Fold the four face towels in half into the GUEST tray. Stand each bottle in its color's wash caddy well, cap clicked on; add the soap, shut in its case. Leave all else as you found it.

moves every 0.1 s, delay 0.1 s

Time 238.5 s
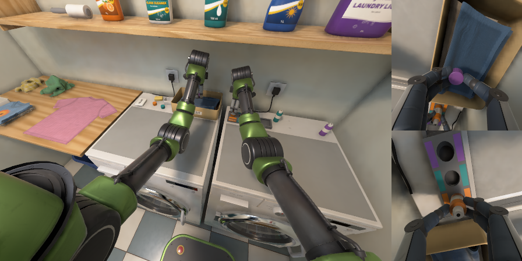C546 R556626413500600497461497408022t500481645i512520646m488519646e553594315 L506612428500600506506494600016t500518645i512484646m488485646e480601337

hold
R500500498t500505499i500493498m500496499
Rt500502500i500498500m500499500
Rt500499500i500501500m500501500
Rt500498500i500502500m500502500
Rt500497500i500503500m500504500
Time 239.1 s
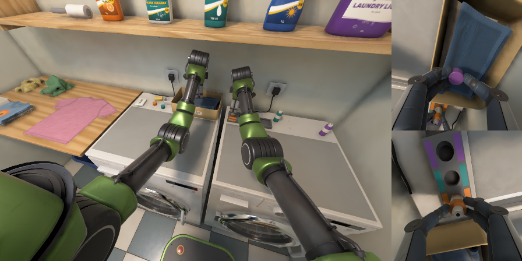C546 R556626413500600497461497408023t500480646i512521647m488519646e553594315 L506612428500600506506494600016t500518645i512484646m488485646e480601337

Rt500496500i500504500m500505500
Rt500492500i500508500m500508500
Rm500507500
hold
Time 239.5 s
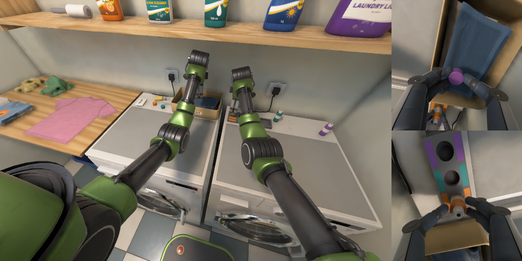C546 R556626413500600497461497408032t500475646i512525647m488524646e553594315 L506612428500600506506494600016t500518645i512484646m488485646e480601337

Rt500497500i500502500
hold
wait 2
R500497499
R500496498
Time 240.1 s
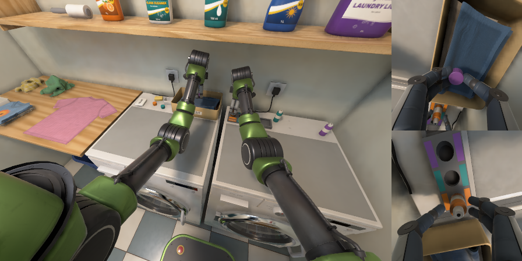C546 R556626413500600497461497408043t500469646i512530647m488529646e553594315 L506612428500600506506494600016t500518645i512484646m488485646e480601337

R500494498
R501493498
R501491499
R501489499
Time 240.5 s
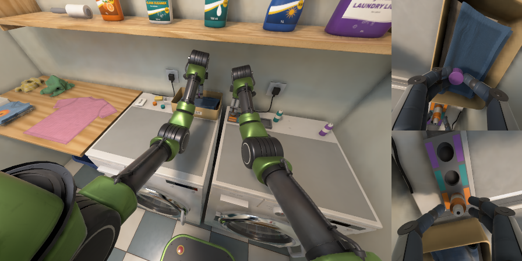C546 R556625413500600497461497408043t500469646i512530647m488529646e553594315 L506612428500600506506494600016t500518645i512484646m488485646e480601337

R500488498
R500488498
R500487498
R500486498
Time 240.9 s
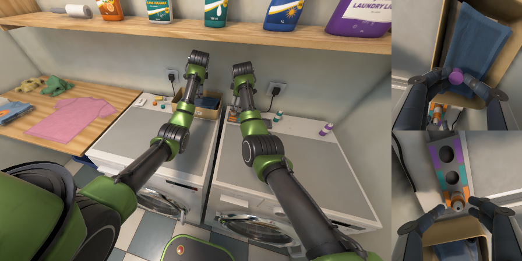C546 R556620413500600497461497408043t500469646i512530647m488529646e553591316 L506612428500600506506494600016t500518645i512484646m488485646e480601337

R500486498
R501487498
R506487497
R511488496
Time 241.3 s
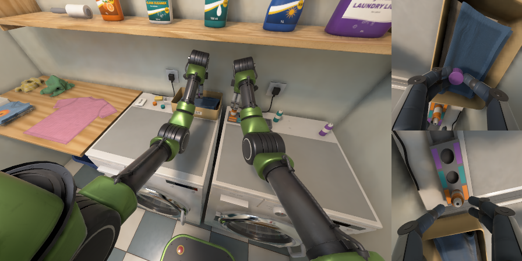C546 R557616413500600497461497408043t500469646i512530647m488529646e553589317 L506612428500600506506494600016t500518645i512484646m488485646e480601337

R518489494
R523492492
R529495491500501500500
R534497490501503500500
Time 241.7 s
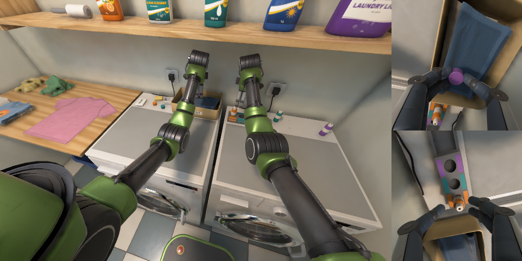C546 R564613411500600497461497408043t500469646i512530647m488529646e557590316 L506612428500600506506494600016t500518645i512484646m488485646e480601337

R540498490501504500500
R547499489501505500500
R553499489500505500500
R556499489501505500500
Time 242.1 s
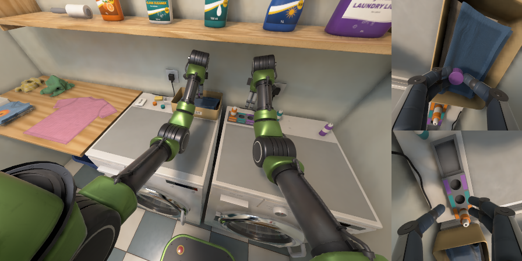C546 R577613409500600498456498410043t500469646i512530647m488529646e562593315 L506612428500600506506494600016t500518645i512484646m488485646e480601337

R557499490501504500500 Lt500480491i500518493m500514495
R555499491501504499500
R551499493501504499500
R545499494501504499500
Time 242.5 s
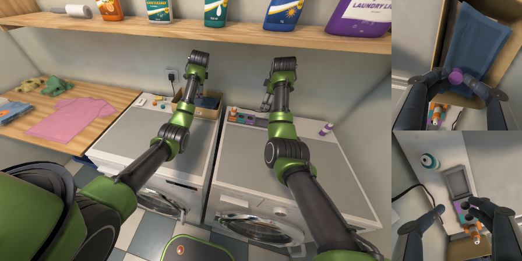C546 R598613406500600499451499413043t500469646i512530647m488529646e574594314 L506612428500600506506494600016t500517644i512483647m488484647e480601337

R537499496501504500500
R531500498500503500500
R526501500
R523504500500502500500
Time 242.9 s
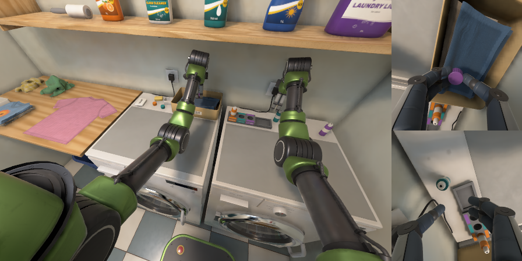C546 R609613405500600500448500414043t500469646i512530647m488529646e579592313 L506612428500600506506494600016t500517644i512483647m488484647e480601337

R520505501
R517505502
R513505502500501499500
R510506502
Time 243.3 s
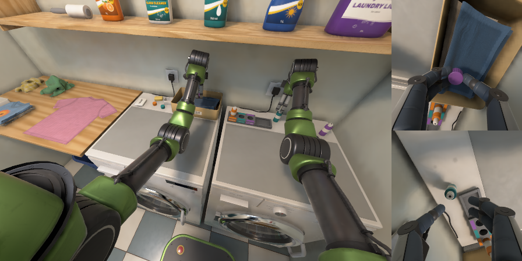C546 R616615406500600499447499415043t500469646i512530647m488529646e583589313 L506612428500600506506494600016t500517644i512483647m488484647e480601337

R507505502
R505503502501501500500
R504502501
R502502501
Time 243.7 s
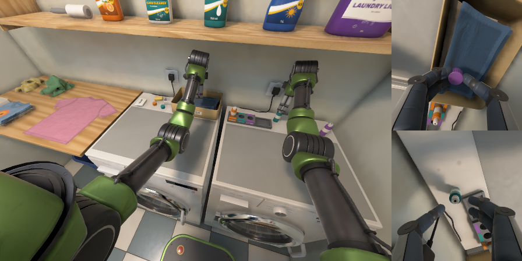C546 R619617407500600500446500416043t500469646i512530647m488529646e584587313 L506612428500600506506494600016t500517644i512483647m488484647e480601337

hold
R500500499
hold
Lt500482493i500519492m500516494
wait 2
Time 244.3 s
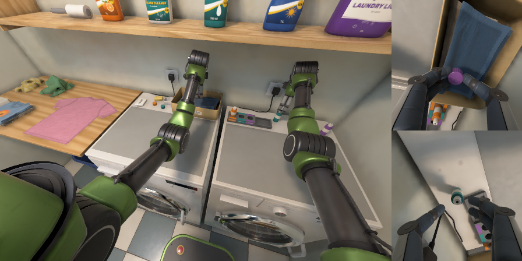C546 R619618408500600500446500416043t500469646i512530647m488529646e585586313 L506612428500600506506494600016t500517644i512483647m488484647e480601337

R499501498
R500502498t500501500i500499500
R500505498m500499500
R501507498m500500501
